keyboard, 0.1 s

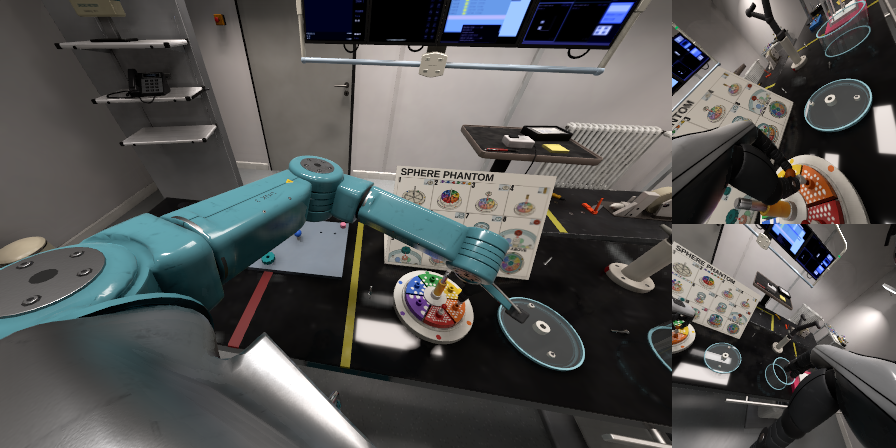R 474 144 -68, 0 100 0, 63 0 77, 96, tips 15 -12 123, 21 106 124, 4 106 125. L 296 460 275, -3 100 -1, -77 -3 -63, 3, tips 15 -34 124, 16 -59 125, 7 -44 64. Base. Head 39 42. Camera 571, 0 67 74, 100 0 0

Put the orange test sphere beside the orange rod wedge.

L> f2 x3
